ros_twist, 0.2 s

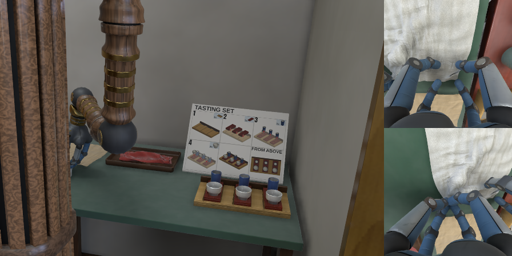R 474 115 37, 0 21 -98, 70 70 15, 0, tips 0 -4 177, 13 -1 169, 4 16 175, -12 6 179. L 465 265 27, 0 0 -100, -71 70 -1, 58, tips 0 39 179, 39 0 179, 0 -39 179, -39 0 179. Base. Camera -776 -558 617, 95 14 -28, 17 -98 6

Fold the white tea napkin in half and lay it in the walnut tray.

right_twist: {linear: {x: 0.000, y: 0.005, z: -0.004}, angular: {x: 0.00, y: 0.00, z: -0.02}}
right_gripper: {position: 0.000}
right_thumb: {thumb_x: 0.000, thumb_y: 0.000, thumb_z: 0.000}
right_index: {index_x: 0.000, index_y: 0.000, index_z: 0.000}
right_middle: {middle_x: 0.000, middle_y: 0.000, middle_z: 0.000}
right_ring: {ring_x: 0.000, ring_y: 0.000, ring_z: 0.000}
left_twist: {linear: {x: 0.005, y: -0.005, z: -0.021}, angular: {x: 0.00, y: 0.00, z: 0.00}}
left_gripper: {position: 0.058}
left_thumb: {thumb_x: 0.000, thumb_y: 0.000, thumb_z: 0.000}
left_index: {index_x: 0.000, index_y: 0.000, index_z: 0.000}
left_middle: {middle_x: 0.000, middle_y: 0.000, middle_z: 0.000}
left_ring: {ring_x: 0.000, ring_y: 0.000, ring_z: 0.000}
cmd_vel: {linear: {x: 0.000, y: 0.000}, angular: {z: 0.00}}
